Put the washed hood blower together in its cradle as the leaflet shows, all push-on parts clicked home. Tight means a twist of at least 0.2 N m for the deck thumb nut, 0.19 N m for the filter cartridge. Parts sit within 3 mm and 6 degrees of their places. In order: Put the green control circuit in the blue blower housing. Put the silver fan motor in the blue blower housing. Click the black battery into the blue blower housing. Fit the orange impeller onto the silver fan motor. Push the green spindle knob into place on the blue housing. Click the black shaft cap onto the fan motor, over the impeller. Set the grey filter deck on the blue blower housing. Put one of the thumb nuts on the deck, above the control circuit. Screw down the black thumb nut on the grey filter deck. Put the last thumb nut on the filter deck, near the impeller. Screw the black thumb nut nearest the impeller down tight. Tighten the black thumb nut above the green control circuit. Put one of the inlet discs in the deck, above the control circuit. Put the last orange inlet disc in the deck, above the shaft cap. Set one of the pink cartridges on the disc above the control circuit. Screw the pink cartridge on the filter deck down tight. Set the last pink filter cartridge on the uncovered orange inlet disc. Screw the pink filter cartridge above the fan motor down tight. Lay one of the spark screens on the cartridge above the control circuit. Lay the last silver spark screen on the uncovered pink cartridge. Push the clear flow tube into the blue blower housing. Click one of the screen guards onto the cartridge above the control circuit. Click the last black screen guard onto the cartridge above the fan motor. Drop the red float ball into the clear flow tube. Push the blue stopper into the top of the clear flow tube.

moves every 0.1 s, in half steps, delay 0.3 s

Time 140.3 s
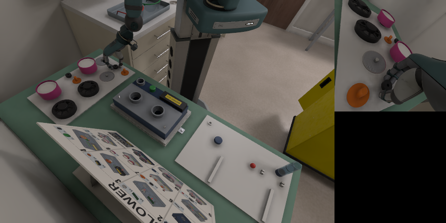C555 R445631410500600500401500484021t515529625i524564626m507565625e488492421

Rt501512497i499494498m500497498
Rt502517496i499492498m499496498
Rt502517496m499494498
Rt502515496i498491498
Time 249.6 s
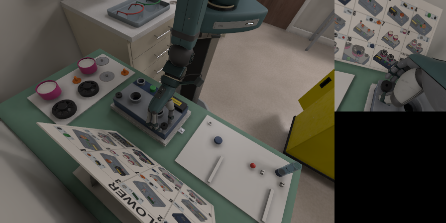C555 R506616319520593470419498441034t514523624i523571625m506574625e528484374

R470456553506504504500t500499500m500499500
R455476576508508506500t500506499i500497499m500497499
R447494590510510508500t500501500i501500500m500499500
R444500594510510508500t501506499i500497500m500496499
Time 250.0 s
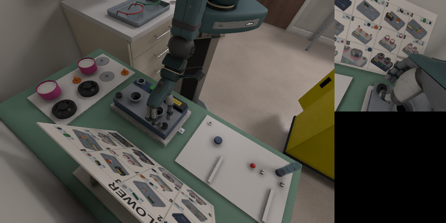C555 R505609321519594471419499442025t515528624i523566625m506570625e529478379

R444500594510510508500t500497500i500501500m500498500
R442500598512512506500i500501500
R440500598512514506500
R440500598512514506500
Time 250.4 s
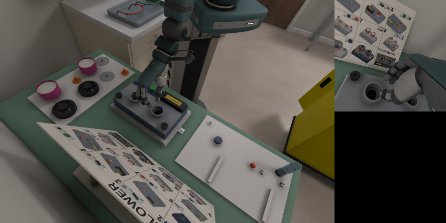C555 R493606342512596476415497448019t515531624i524564625m506567625e523472391

R440500598512514506500
R440500598512514504500
R440500600514514505500
R440500600514514505500
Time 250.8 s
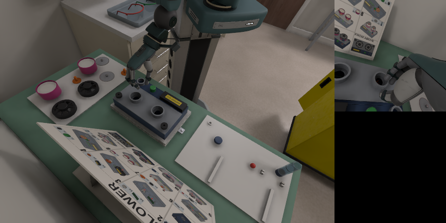C555 R481606362505598483410497456023t515528624i524566625m506566625e517470401

R440500600512516502500
R440502600512516502500
R442508596512512502500
R453524580510510500500
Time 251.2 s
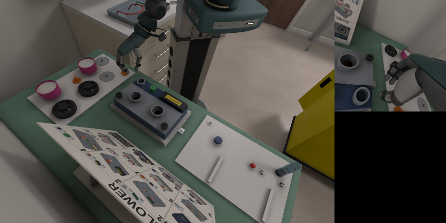C555 R469606383501600492406498466023t515528624i524566625m506566625e512469411

R466538559508508500500
R479542533
R491534516
R498518508
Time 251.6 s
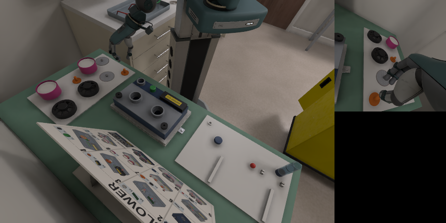C555 R458609400500600499403500474023t515528624i524566625m506566625e505473418

R500506504
hold
hold
R502512498
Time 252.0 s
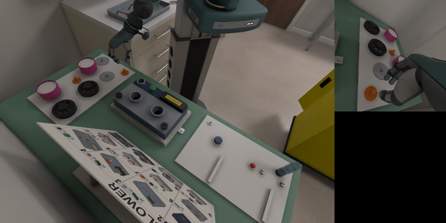C555 R456615403500600500403500475023t515528624i524566625m506566625e501476418

R504526496
R502536496
R500540498
R500536498
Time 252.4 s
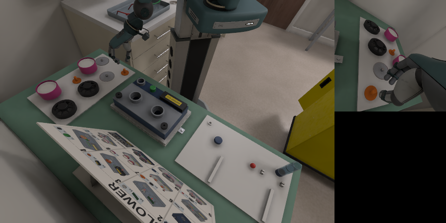C555 R457616403500600500403500475023t515528624i524566625m506566625e500477418

R502530500
R500522500
R500516500
hold
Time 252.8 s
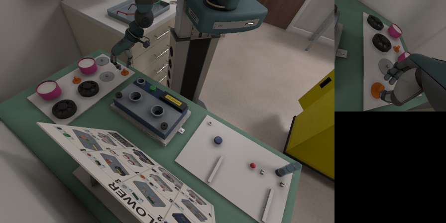C555 R457625403500600500403500475023t515528624i524566625m506566625e493486416

R500502500
hold
hold
Rt500504500i500496500m500496500
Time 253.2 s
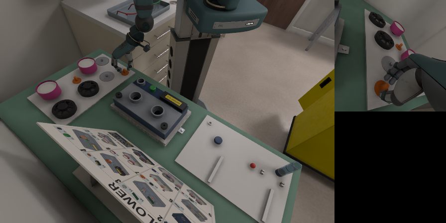C555 R457628403500600500403500475023t515528624i524566625m506566625e492488415

hold
Ri500496500m500496500
Rt500503500i500496500m500496500
Rt500503500i500496500m500496500
Ri500496500m500496500
Rt500503500i500496500m500496500
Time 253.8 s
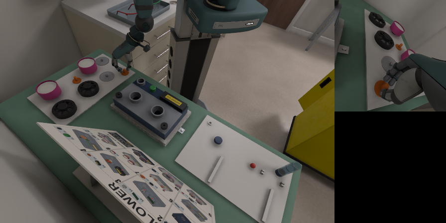C555 R457628403500600500403500475016t515531624i524562625m506562625e492488415

Rt500503500i500496500m500496500
Rt500503500i500495500m500496500
Rt500498500i500497500m500495500
Rt500499500i500499500m500499500
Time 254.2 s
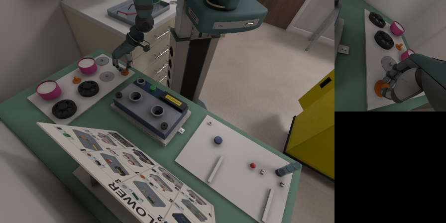C555 R457628403500600500403500475009t515534624i524558625m506558625e492488415

Rt500504499i499498499m500499499
Rt501510498i499497499m500499499
Ri499498499
Ri499497499m500497499
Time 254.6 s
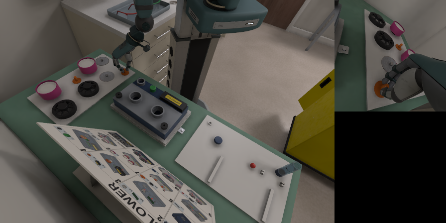C555 R457628403500600500403500475006t515533624i524555626m507554625e492488415

Ri499495498
hold
Rm499496498
hold
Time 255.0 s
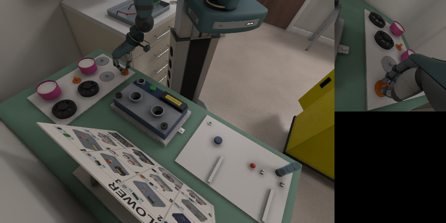C555 R457628403500600500403500475004t515536624i524556626m507555625e492488415

R500492500t501508497
R500476500
R502454496
R506434490500498500500
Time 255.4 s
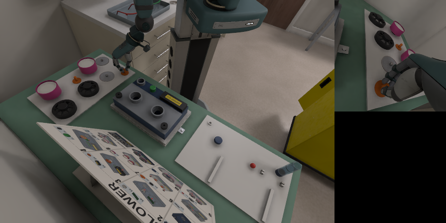C555 R457628403500600500403500475003t515536624i524555625m506554625e492487416

R515422477500492500500t500508498
R528422457500486500500m500496498
R538438437500480500500t500509497i499495498
R549460422500476498500
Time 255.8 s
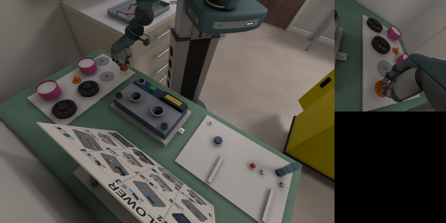C555 R458617401500600500404500474003t516536624i524555625m506554625e502476416

R553480412500472498500
R555494408500472500500
R558500406500472500500
R558502406500470498500
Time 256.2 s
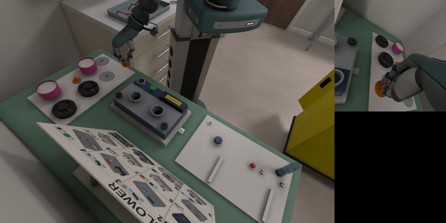C555 R465605390500600500408500461003t515537624i524554625m506554625e513468413

R558500404500470500500
R560500404498472500500
R562502404498472500500
R560502406500472498500
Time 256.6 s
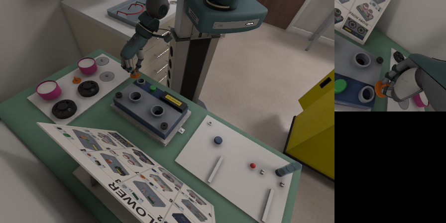C555 R478605369500600501420501440003t515537624i524554625m506554625e520467402

R557502408500474498500
R553502416498478500500
R547500428498480500500
R540500439498484500500
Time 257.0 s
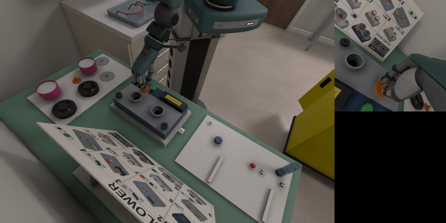C555 R490604350500600501434501425003t515537624i524554625m506554625e526469394

R530506457500490500500
R517516477500494500500
R508516490
R504508496
